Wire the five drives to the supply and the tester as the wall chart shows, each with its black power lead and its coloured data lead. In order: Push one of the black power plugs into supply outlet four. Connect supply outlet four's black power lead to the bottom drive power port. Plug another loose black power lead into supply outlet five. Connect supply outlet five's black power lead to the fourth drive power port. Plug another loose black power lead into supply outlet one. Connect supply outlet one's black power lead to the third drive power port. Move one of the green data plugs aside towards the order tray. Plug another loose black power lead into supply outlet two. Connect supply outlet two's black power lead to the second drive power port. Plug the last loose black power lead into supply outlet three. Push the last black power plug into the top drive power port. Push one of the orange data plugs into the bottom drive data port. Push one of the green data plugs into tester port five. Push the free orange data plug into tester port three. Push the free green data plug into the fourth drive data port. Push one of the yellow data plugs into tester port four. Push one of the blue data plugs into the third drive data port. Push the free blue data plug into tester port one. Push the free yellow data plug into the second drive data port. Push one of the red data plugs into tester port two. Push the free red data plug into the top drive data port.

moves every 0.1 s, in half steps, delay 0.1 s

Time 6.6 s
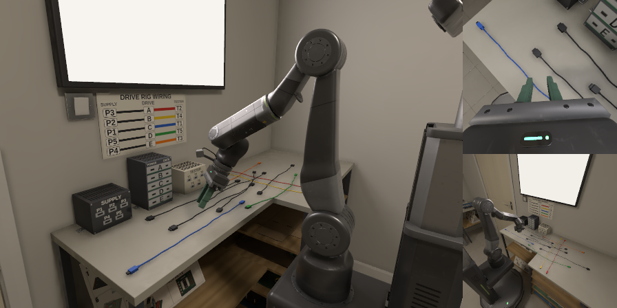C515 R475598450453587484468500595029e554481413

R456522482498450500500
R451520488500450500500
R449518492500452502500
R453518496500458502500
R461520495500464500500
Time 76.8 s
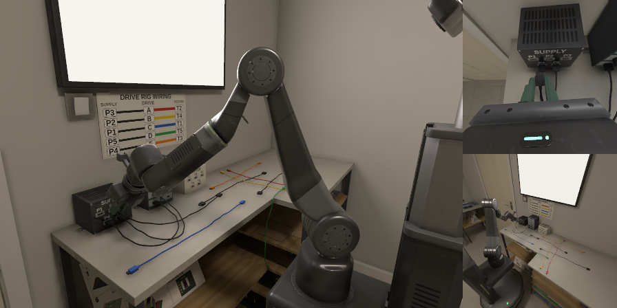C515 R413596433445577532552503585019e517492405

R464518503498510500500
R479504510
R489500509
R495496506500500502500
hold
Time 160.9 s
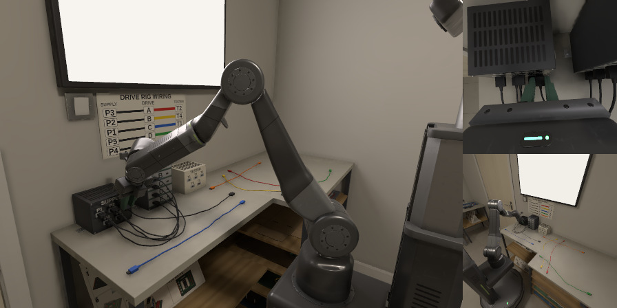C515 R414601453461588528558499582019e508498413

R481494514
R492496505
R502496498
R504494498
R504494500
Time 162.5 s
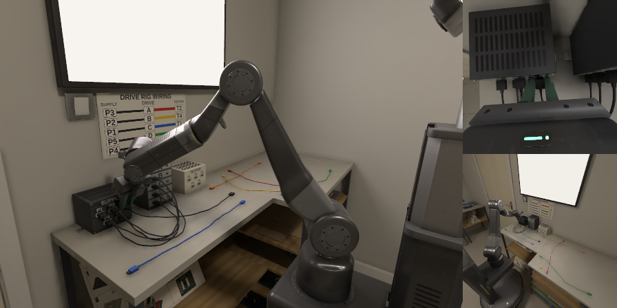C515 R412600454460587529558499582019e508498413

hold
hold
R521500490
R531500483
R527498486
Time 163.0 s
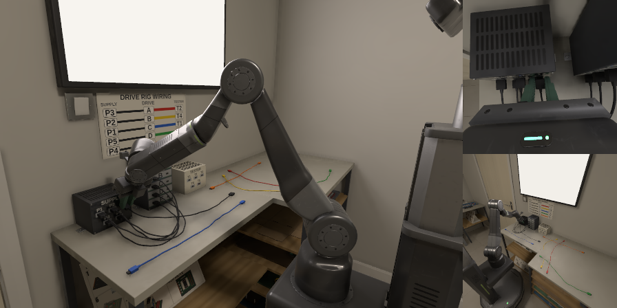C515 R414600454459586530558500582019e510497412

R513500493
R510500495
hold
hold
hold
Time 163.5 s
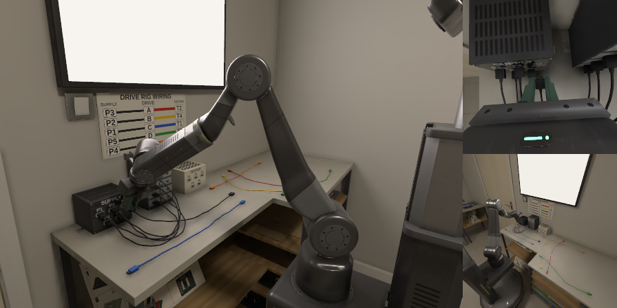C515 R418600451459586529558500582019e512495411

R521494486500496500500
R536488473500490500500
R537490465500480500500
R529498461500468500500
R523504460500458500500
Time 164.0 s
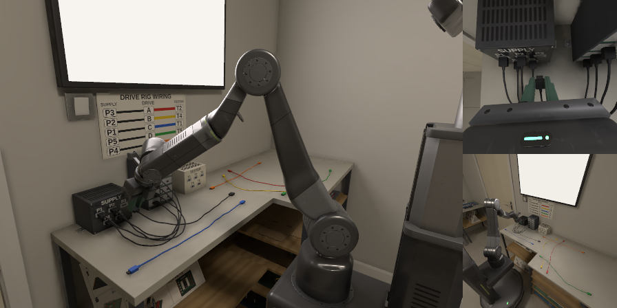C515 R423599446457586526551500586019e518492410

R520506458498454500500
R518508458498454500500
R519508460500454500500
R519506460500452500500
R519506460500452498500
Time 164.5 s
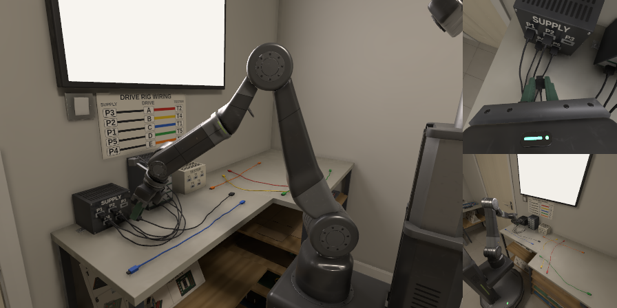C515 R428601435450586506513500599019e523489409

R516506458500452498500
R518508456500450500500
R520508456500448500500
R520508456500448500500
R520508456500448500500
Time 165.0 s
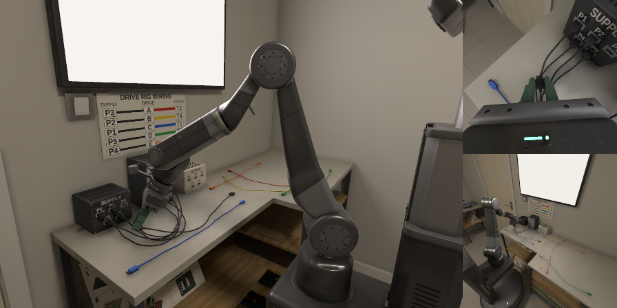C515 R432603423452586484467500595019e525489410

R518506456500448500500
R518506456500448500500
R520508458500450500500
R519508462500456500500
R515508469500462500500
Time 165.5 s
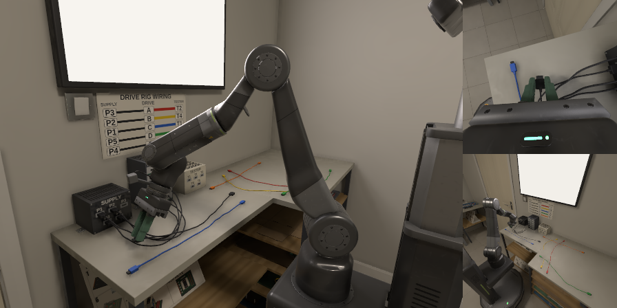C515 R437605411465587464427500569019e522490411

R512512477500472500500
R509514485500482500500
R506516495
R505514506500498500500
R507514509
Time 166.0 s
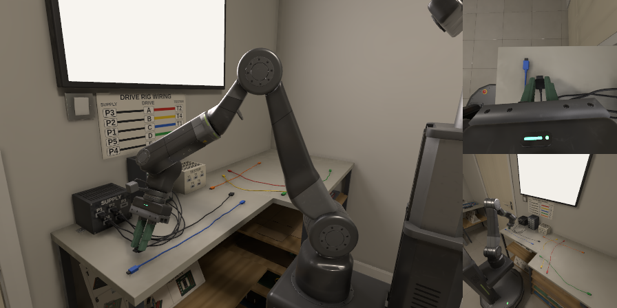C515 R439609406475587457414500551019e518492411

R507514507
R507512507
R507512507
R507510507
R505508508
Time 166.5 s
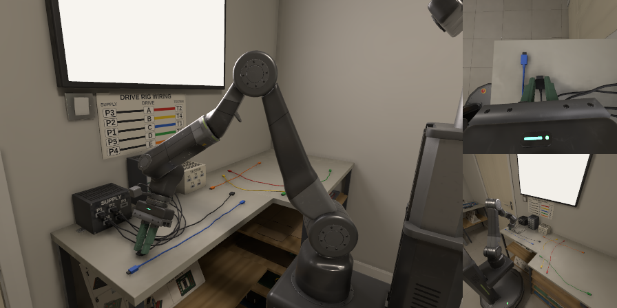C515 R441613408475587457414500550019e516493412

R505508506
hold
R504508504
hold
R500500502500500500500
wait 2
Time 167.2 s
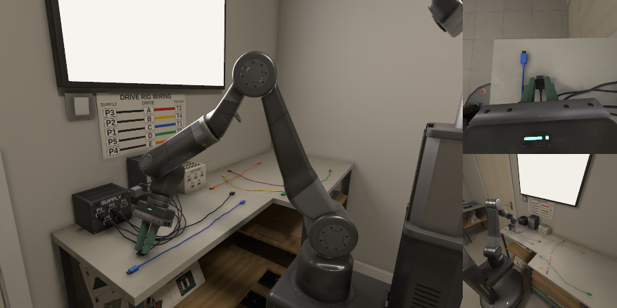C515 R441613409474586456414500551019e516493413

hold
R502498500
hold
hold
hold
R502498500500500500517
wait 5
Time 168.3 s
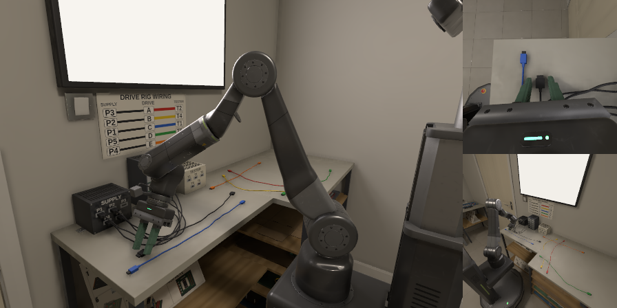C515 R441613408474586457414500551036e516493412

hold
R504494504
R507484507
R507478507
R504478504
R504484502
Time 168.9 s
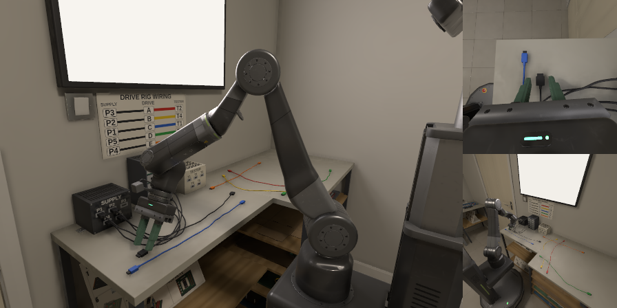C515 R441610410474586456414500551036e518492413

R504490502
R502494502
R502494500
R502496500
hold
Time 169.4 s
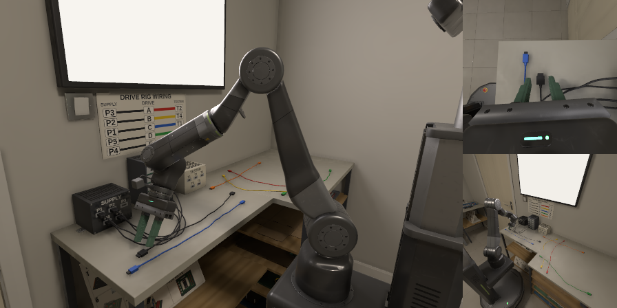C515 R442608410474586457414500551036e520491412

hold
R500514500500506500493
R500528502500510500500
R502528500500508500500
R500520498
R500512496500502500500
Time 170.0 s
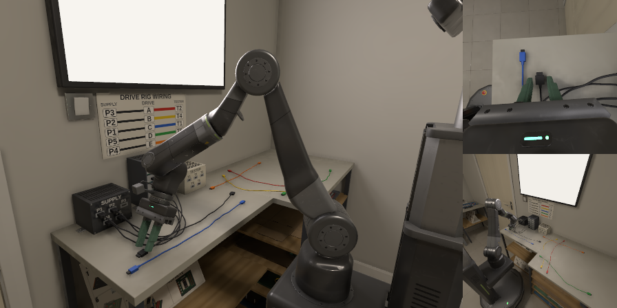C515 R441612410473586458416500555029e517493413

R500508498
hold
R502500500
hold
hold
R502498500500500500471
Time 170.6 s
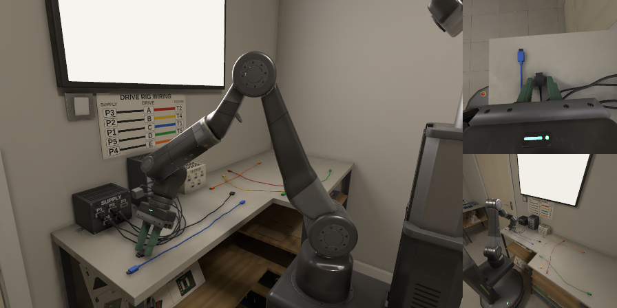C515 R441615410472586458417500555029e516493413

hold
hold
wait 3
R502496502
R500478504500504500500
R497460508500510500500
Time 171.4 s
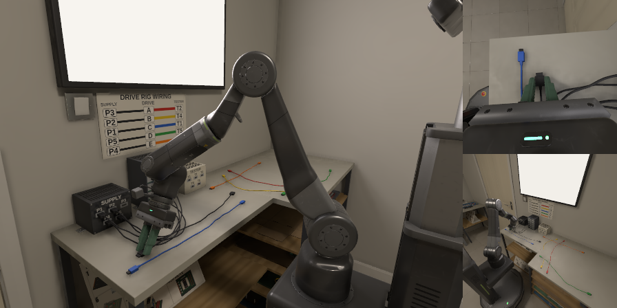C515 R441614410472586458417500555019e516493413

R492460519500524500500
R486472529500538500500
R481482538500546502500
R478484542502552502500
R478484544502554500500
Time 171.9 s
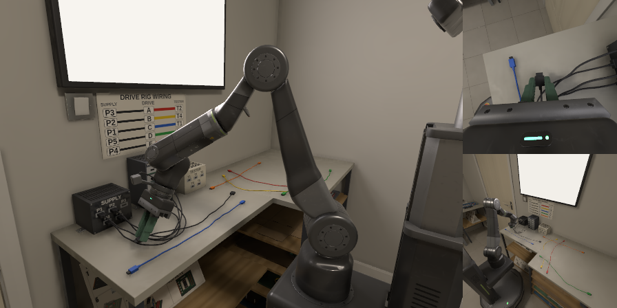C515 R438606416462586467434500575019e523490412

R478484544500554500500
R478484544500556500500
R478484544500556500500
R480484542500552502500
R479484540500550502500
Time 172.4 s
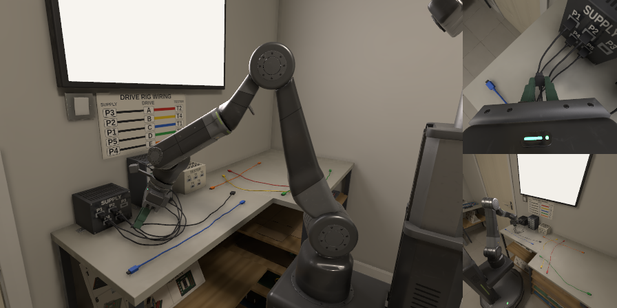C515 R431602428451587490480500598019e525489410

R479486538500550500500
R481486538500550500500
R481486540500552502500
R480486542500552502500
R476496546500548500500
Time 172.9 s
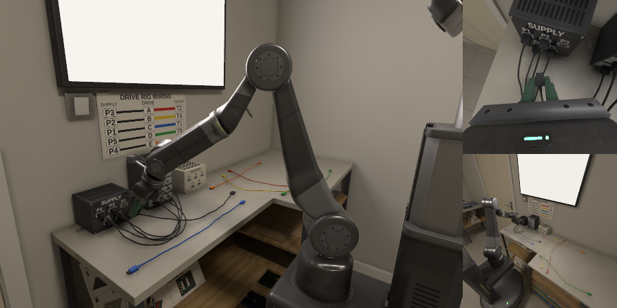C515 R426599439451586513526500597019e522490409

R476504546500542500500
R479508540500532500500
R483508532502520502500
R488504521500510502500
R491500511
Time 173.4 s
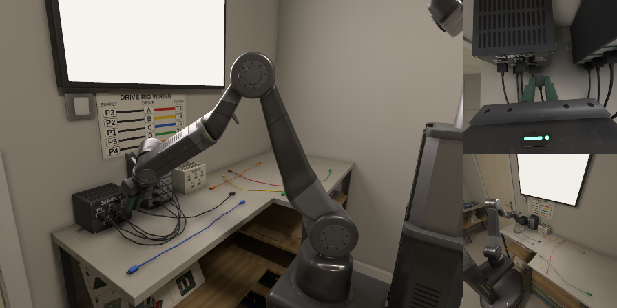C515 R419600449459586529556500583019e514494411

R496498504500500500500
R498498502
hold
hold
hold
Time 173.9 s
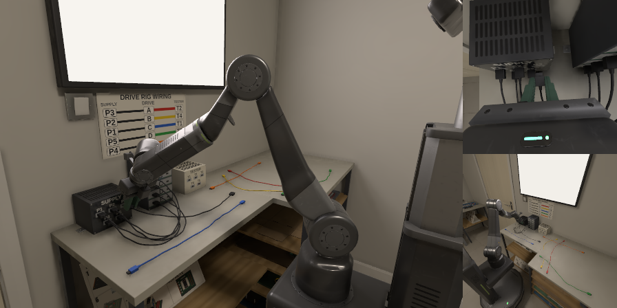C515 R417600451459586529557500582019e512495411

R494498505
R487498509
R487500511
R489498509
R489498509
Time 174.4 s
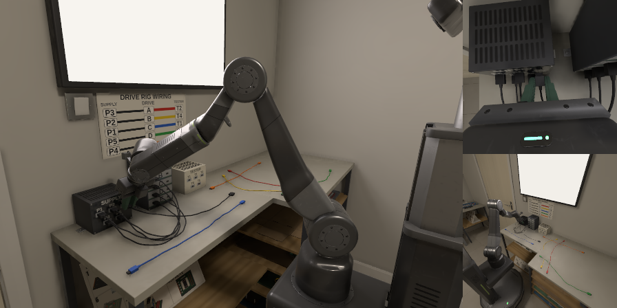C515 R415600453459586529557500582019e510497412

R487500509
R483500514
R481500514
R485498511
hold
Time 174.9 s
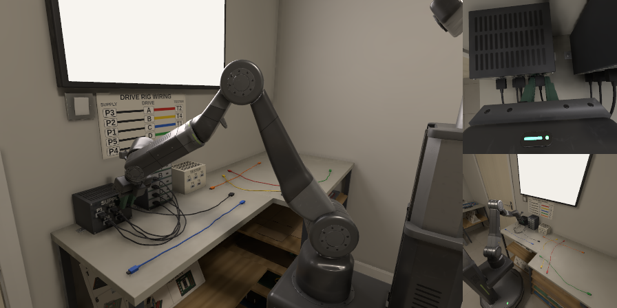C515 R413600454460587528558500582019e508498413

R496500504
R504500498
R508500497
hold
hold
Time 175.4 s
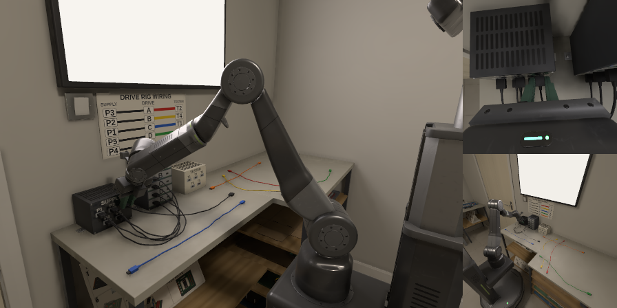C515 R413600454458586529557500582019e509497413

R502498500500500500500
hold
hold
hold
R504498500500500500510
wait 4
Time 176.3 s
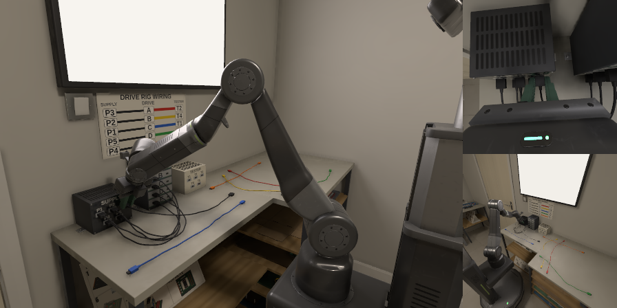C515 R413600454458586529557500582019e509497413

hold
R502496500
R516482497500504500500
R534464493500508498500
R564454502500518498500
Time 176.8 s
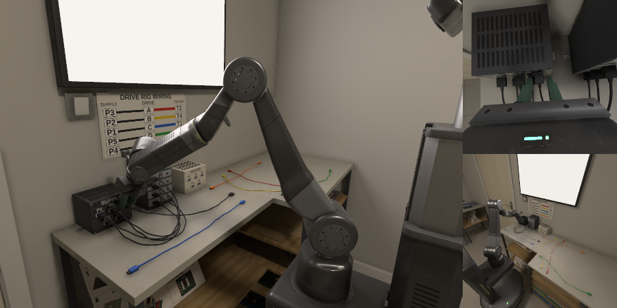C515 R415598453459586530559500581029e511497412

R590454518500532500500
R609458533500544500500
R616464542500550500500
R615478554500552500500
R614492564500554500500
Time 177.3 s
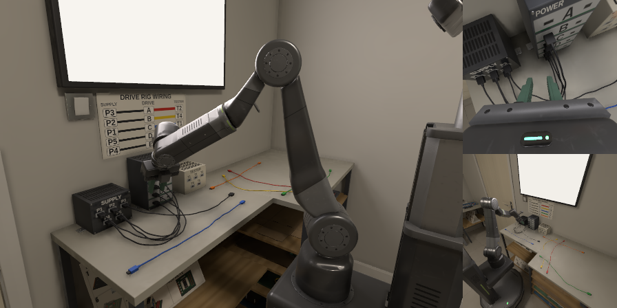C515 R441587460472586542583500555029e528487411

R609506573500552498500
R605514579500552498500
R600524584500550500500
R596530586500550500500
R590534587500548498500
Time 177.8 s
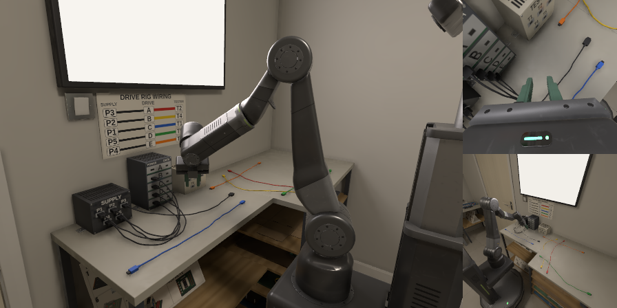C515 R469590481494587550599501511029e537485415

R586536587500546498500
R586538589502546500500
R586538589502546500500
R579536581500542500500
R569534572500536500500
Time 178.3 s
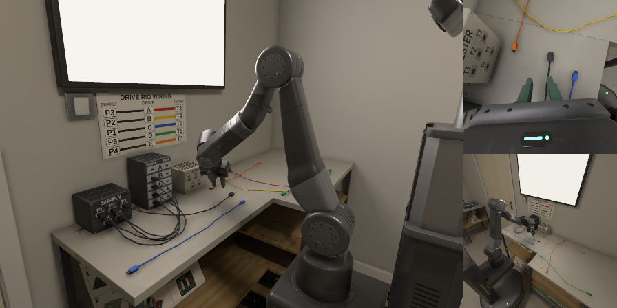C515 R492600504515587547595500469029e533488427

R551532554500526498500
R533528535502516498500
R518520519502508500500
R509512507
R502506504
